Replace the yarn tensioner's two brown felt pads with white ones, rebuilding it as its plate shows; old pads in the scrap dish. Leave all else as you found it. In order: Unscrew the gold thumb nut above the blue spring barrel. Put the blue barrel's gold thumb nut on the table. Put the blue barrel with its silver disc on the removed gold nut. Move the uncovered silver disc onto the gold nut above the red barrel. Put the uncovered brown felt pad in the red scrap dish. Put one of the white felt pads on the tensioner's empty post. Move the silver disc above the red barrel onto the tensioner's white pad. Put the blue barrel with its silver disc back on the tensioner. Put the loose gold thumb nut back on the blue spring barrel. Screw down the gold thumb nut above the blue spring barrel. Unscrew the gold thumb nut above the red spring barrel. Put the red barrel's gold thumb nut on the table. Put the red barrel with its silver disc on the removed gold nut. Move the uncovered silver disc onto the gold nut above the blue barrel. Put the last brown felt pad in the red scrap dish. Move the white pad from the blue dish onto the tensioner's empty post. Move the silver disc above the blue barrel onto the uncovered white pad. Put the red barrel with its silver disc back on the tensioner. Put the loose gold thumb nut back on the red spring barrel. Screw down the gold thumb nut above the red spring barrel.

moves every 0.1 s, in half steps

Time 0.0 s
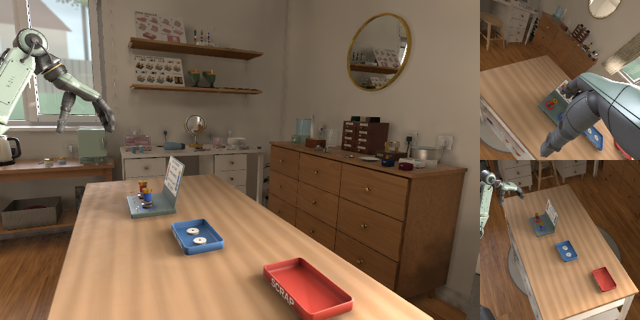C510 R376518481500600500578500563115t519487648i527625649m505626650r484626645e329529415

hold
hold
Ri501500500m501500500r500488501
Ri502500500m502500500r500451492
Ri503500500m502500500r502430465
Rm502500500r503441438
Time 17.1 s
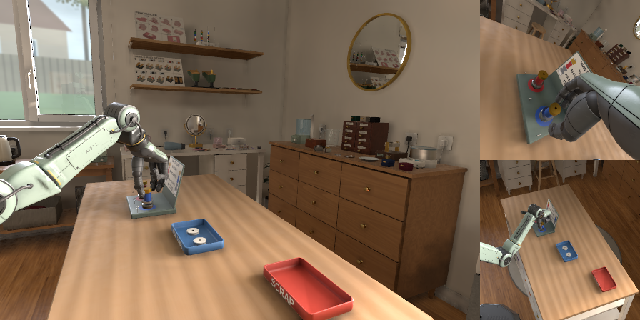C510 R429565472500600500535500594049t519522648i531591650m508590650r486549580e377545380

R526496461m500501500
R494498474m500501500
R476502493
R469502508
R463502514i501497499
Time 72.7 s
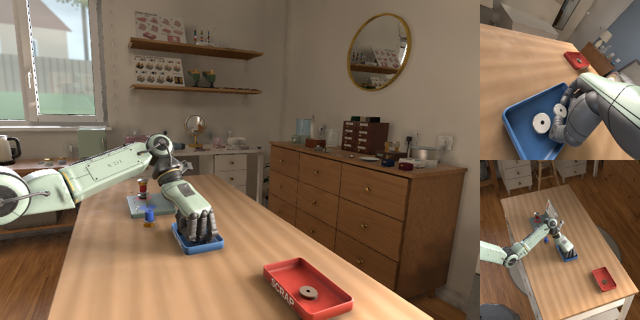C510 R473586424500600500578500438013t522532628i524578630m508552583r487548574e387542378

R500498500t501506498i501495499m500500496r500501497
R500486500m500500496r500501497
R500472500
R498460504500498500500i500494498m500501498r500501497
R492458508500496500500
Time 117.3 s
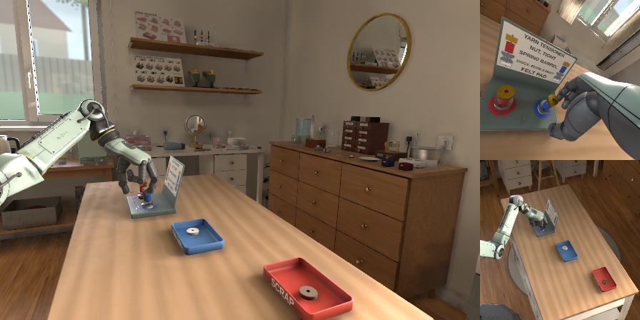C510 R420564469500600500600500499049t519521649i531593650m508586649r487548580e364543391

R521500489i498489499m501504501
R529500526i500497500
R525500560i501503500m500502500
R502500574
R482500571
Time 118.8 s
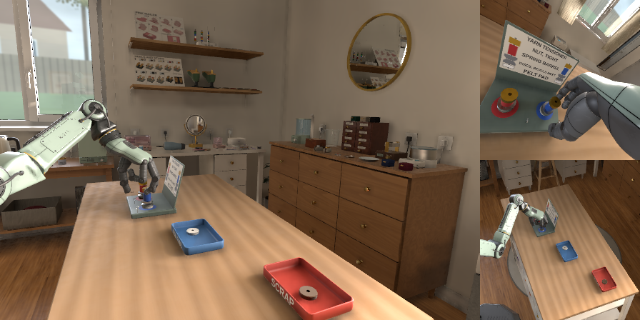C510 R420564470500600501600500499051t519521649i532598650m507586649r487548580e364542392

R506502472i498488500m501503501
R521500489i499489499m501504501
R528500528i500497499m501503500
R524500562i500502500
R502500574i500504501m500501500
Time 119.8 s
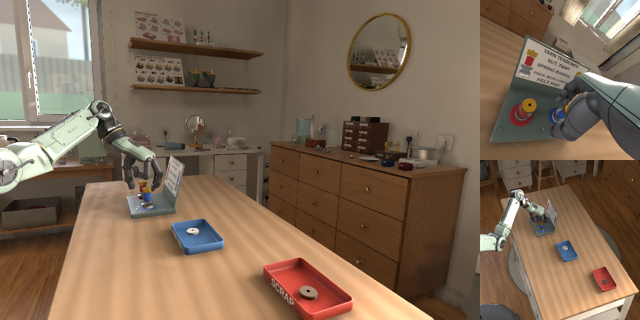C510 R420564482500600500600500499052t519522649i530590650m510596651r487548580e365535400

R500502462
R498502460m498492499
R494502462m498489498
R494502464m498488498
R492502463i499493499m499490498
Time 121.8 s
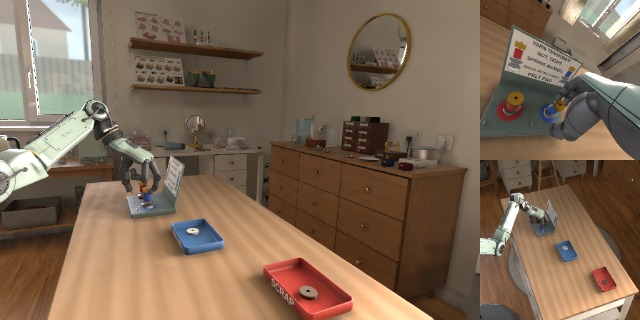C510 R420564474500600501600500499054t519521649i533598650m508592650r487548580e365540395

R494502464i497493499m499490498
R494502464i497490499m500497500
R506502472i498488499m501503501
R521500489i499489499m501505501
R529500526i500497500
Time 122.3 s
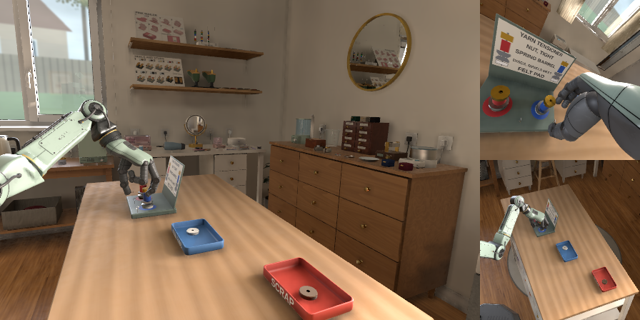C510 R423564469500600500600500499047t519521649i530586649m508590650r487548580e365543390

R525500556i501502500
R514500543i501504501
hold
hold
R500498498
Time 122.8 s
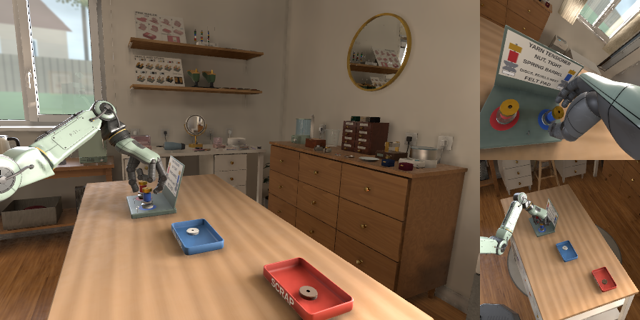C510 R425564476500600500600500499050t519522649i531590650m508591650r487548580e367538396

R498500506
R488502533
R479500555
R474498539
R474500504
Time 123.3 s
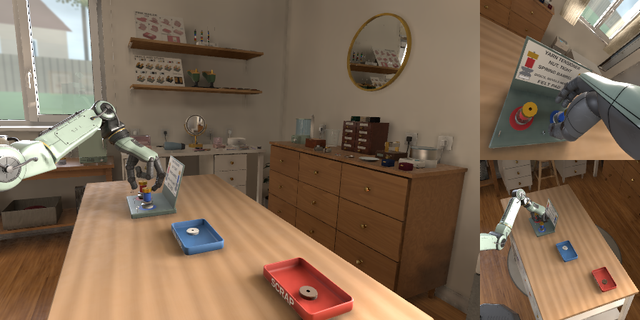C510 R420565484500600500600500499050t519522649i531590650m508591650r487548580e366534402

R485500479
R498498470
R500502462
R498502460m497492499
R494500462m497489498
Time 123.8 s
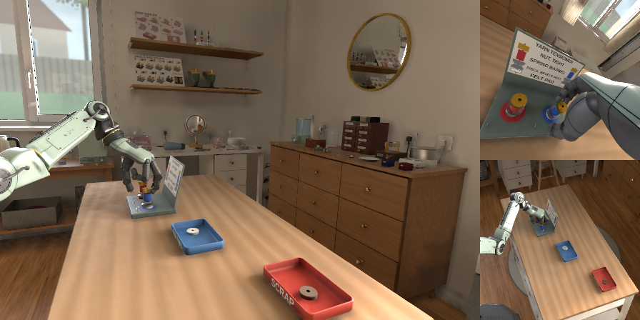C510 R420564476500600501600500499055t519522649i532594651m508597651r487548580e365539396

R494500464m498488498
R494502464m500490498
R496502464i497490499m500497499
R506502472i497488498m501503500
R521500489i498489498m501504501
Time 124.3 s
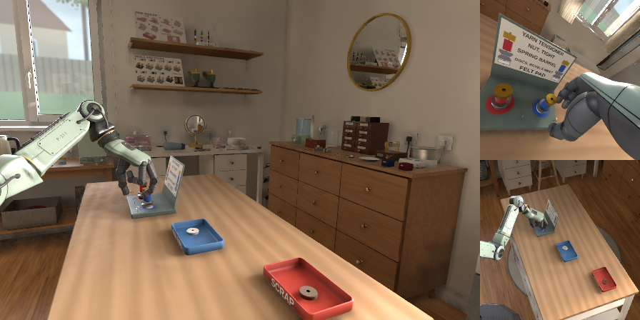C510 R421565468500600500600500499048t519521649i530589649m508588649r487548580e364543390

R529500526i500497500
R525500560i501502501m500502501
R502500574i501504501m500501500
R482500571
R474498539
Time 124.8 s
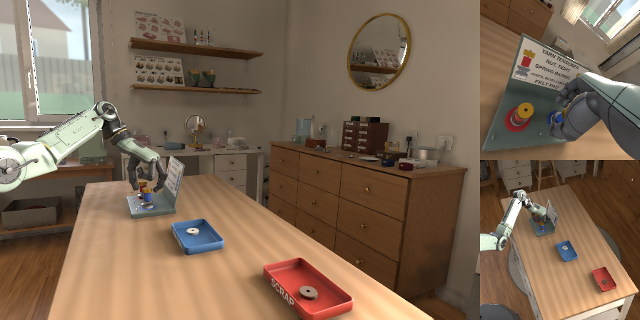C510 R423565482499600499600501499049t519522649i530590650m508591650r487548580e367534401

R474498504
R485500479
R496500470
R498502464
R496502460m498492499
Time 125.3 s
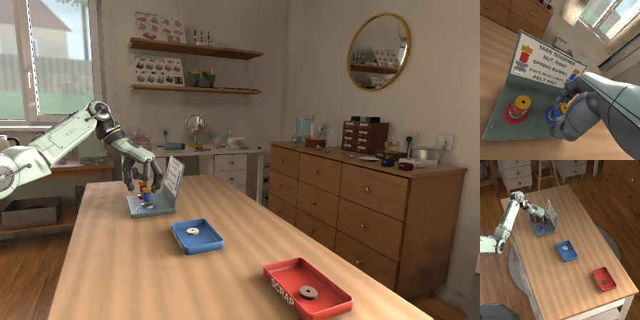C510 R420564479500600500600500499054t519522649i531590650m510599651r487548580e365538398

R494500462m498489499
R494502464m498488498
R494502464i498493499m499490498
R494502464i498489499m500497499
R506502472i498488499m501502500
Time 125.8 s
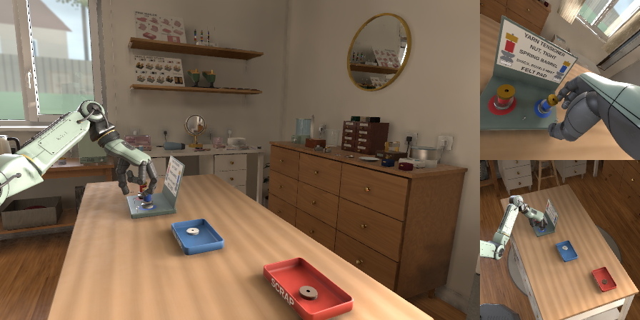C510 R420565468500600500600500499049t519521649i531593650m507586649r487548580e364543391

R521500491i499489499m501504501
R528500528i500497500
R525500560i500502501m500502501
R504500574i501504501m500501500
R482500569
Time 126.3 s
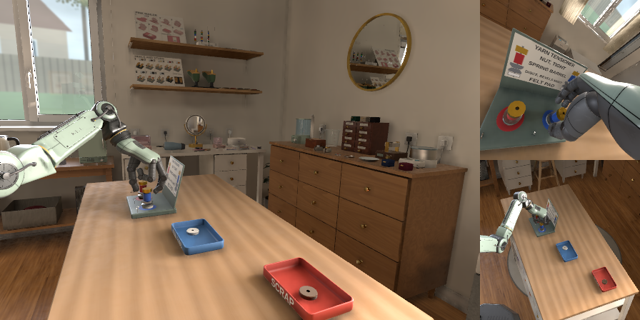C510 R424565481499600499600501499049t519522649i531589650m508590650r487548580e367536398

R472498538
R472498504i500501500
R485500479
R498500470
R500502462
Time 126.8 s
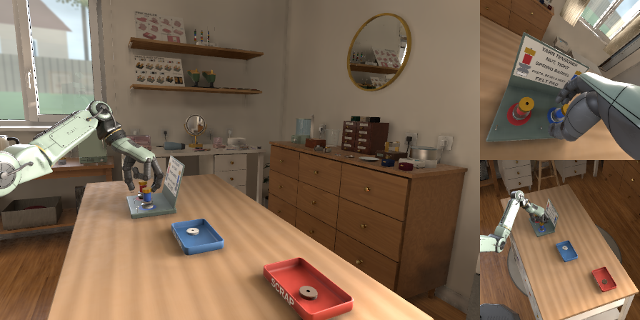C510 R420565481500600500600500499053t519522649i531590650m510597651r487548580e365537399

R496502460m498492499
R494502462m498489498
R494502466m498488498
R492502463i498493499m499491498
R494502464i497490499m500497500
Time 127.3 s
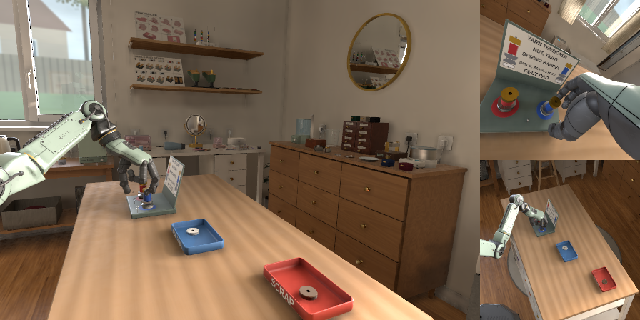C510 R420565470500600500600500499052t519521649i532598650m507586649r487548580e364542392

R508502472i498487499m501503501
R521500489i499489499m501504501
R527500526i500497500
R522500561i500503500
R504498576m500501500
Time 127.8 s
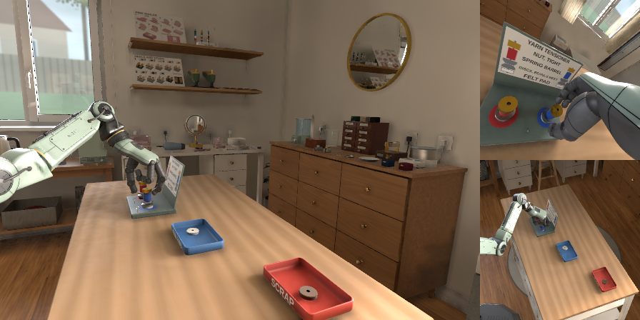C510 R425565476499600500600501499048t519522649i530588650m508590650r487548580e367539395

R482500569i501503500
R474498539
R474498504
R485500479
R496500470
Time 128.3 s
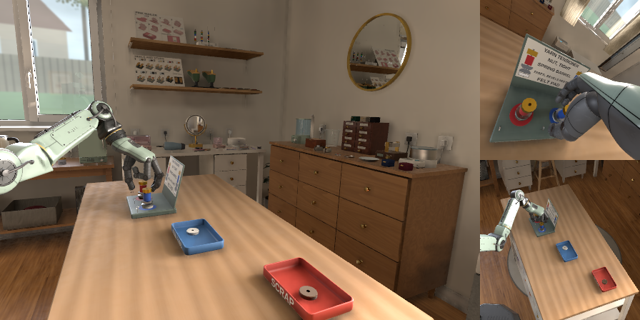C510 R419565482500600500600500499051t519522649i531590650m509594650r487548580e365536400

R500502464
R496502460m498492499
R494502462m498489498
R494502464i499499500m498488498
R494502464i498494500m499490498
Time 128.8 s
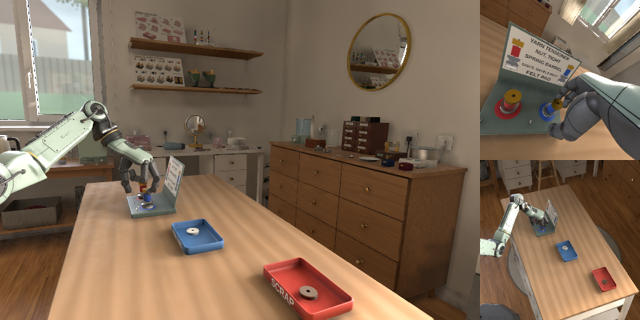C510 R420565472500600501600500499053t519521649i533599650m507588649r487548580e364541393

R494502464i497490500m500498500
R506502472i498488499m501503500
R521500489i498489499m501504501
R528500528i500497500
R524502562i501502500
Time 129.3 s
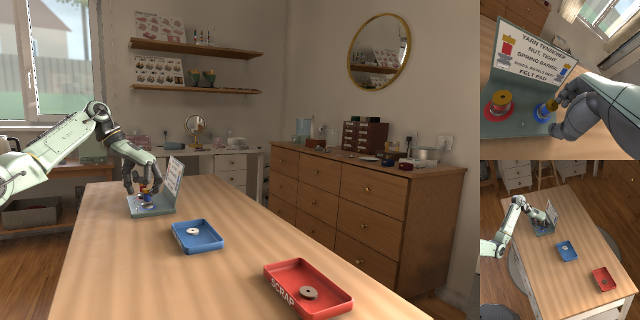C510 R423565470500600500600500499047t519521649i530586650m508590650r487548580e366542392

R502500574i501504500m500501500
R480500569
R474498539
R474498504
R485500479
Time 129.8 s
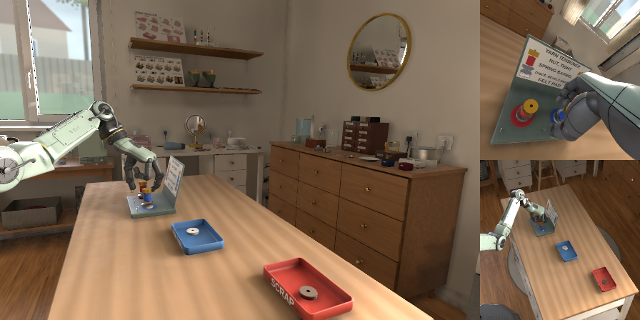C510 R419565483500600500600500499051t519522649i531590650m509593650r487548580e365535401

R496500470
R500502472m499496499
R497502478m498492499
Rm497489498
Rm497487498
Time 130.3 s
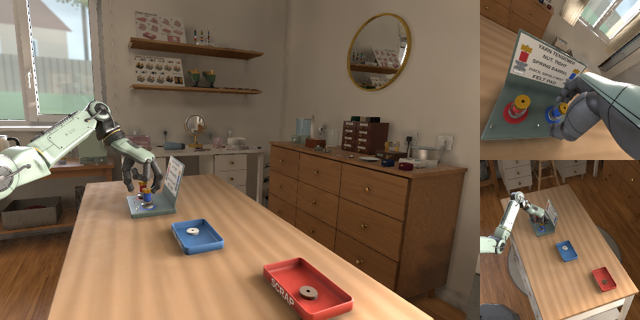C510 R420565479500600501600500500054t519521649i531590650m509599651r487548580e365538397

Rm498486497
Rm498484497
R496502494m498483497
R511500491m499482496
R523500489m499482496
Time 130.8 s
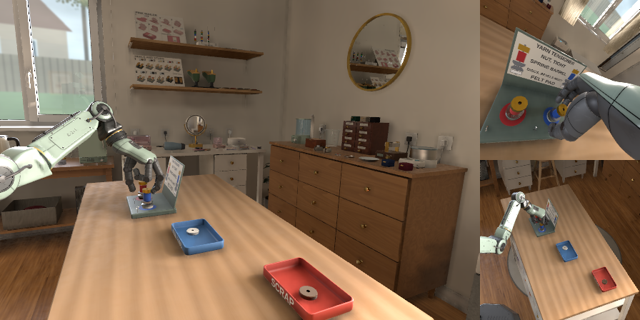C510 R422565478500600500600500499051t519521649i531590650m508593650r487548580e366538397

R523500487m499485496
R517500487500496500500
R510500493500466500500m500496499
R504500496500434500500m501505501
R500500498500422500500m501510503
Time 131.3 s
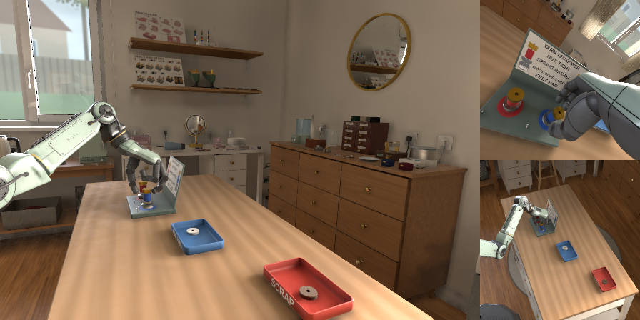C510 R425565476500600499595501532045t519522649i531590650m507582647r487548580e368542391

R500500498502422500500m501510503
R502498500502424500500
R502500500502424500500
R500500500502424500500m500501500
R500500498502424502500m500501500
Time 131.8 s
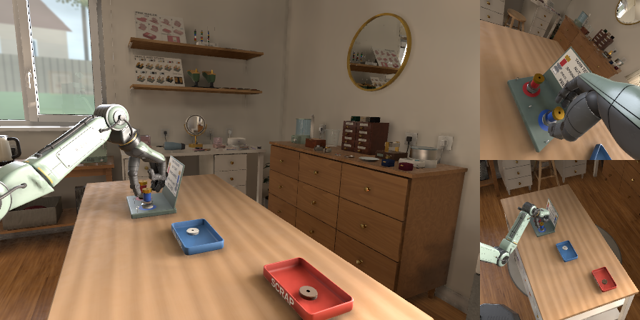C510 R425565476501600500549500587049t519522649i531590650m508590650r487548580e373546382

R502498498500424502500
R502500500500424502500
R502500500502422502500
R500500500502420502500
R500498500500420502500
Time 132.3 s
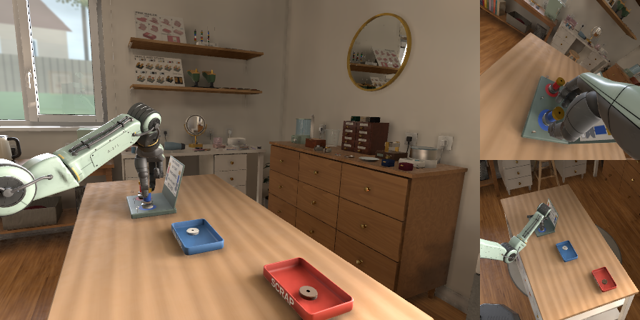C510 R425565476500600500477500597050t519522649i531590650m508591650r487548580e385539384

R502498500500418502500
R502498500500422502500
R500498500500428500500
R500498498500432500500
R500498500500452502500
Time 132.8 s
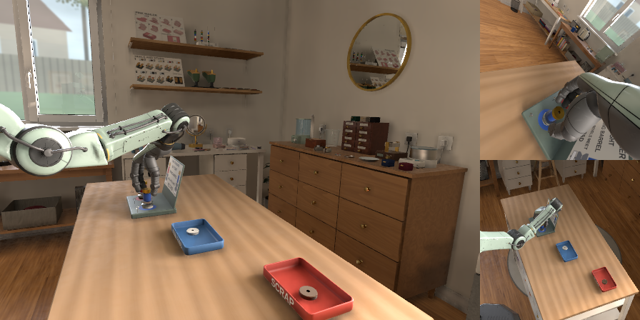C510 R426565476500600500420500560050t519522649i531590650m508591650r487548580e397523396

hold
R500498500500498500500
hold
Rt500501500m500499500
Rt500504500i500497500m500496500
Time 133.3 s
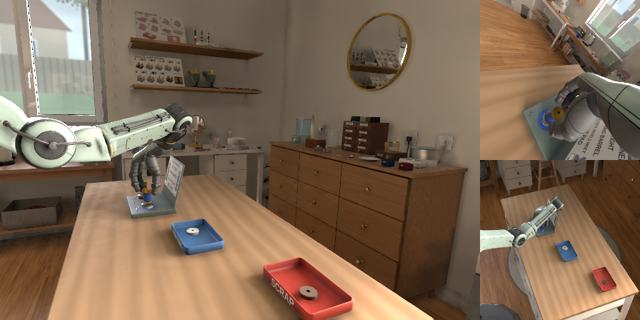C510 R425565476500600500418500557049t519522649i531590650m508590650r487548580e399520398

Rt500508500i500493500m500492500
Rt500510500i500490500m500490500
Rt500511500i500489500m500489500
Rt500510500i500489500m500489500
Rt500509500i500494500m500495500
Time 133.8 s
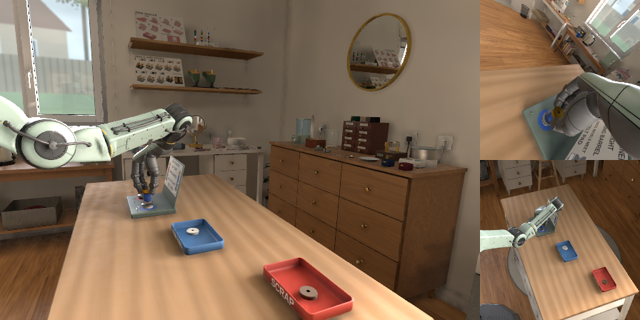C510 R426565476500600500418500557023t519534649i531576650m508576650r487548580e399520398

Rt500497500i500499500
Rt500504498i499499499m500497498r500500499
Rt501511496i499496498m500494497r500500497
Rt502517495i499494498m500493497r500500496
hold
Ri499494499r500500497
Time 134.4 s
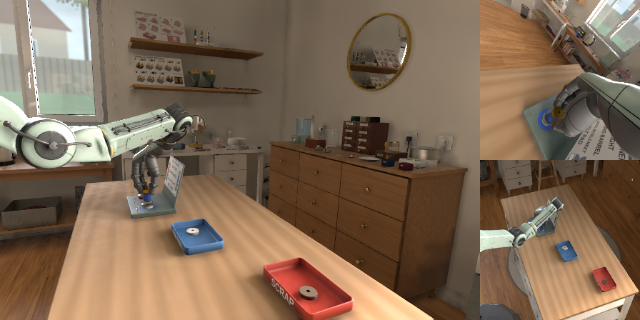C510 R426565476500600500418500557021t520535648i531576649m508575650r487548576e399520398

Rr500500497
Rr500500497
Rr500501497
R500500500500520500500r500501497
R500500500500548500500
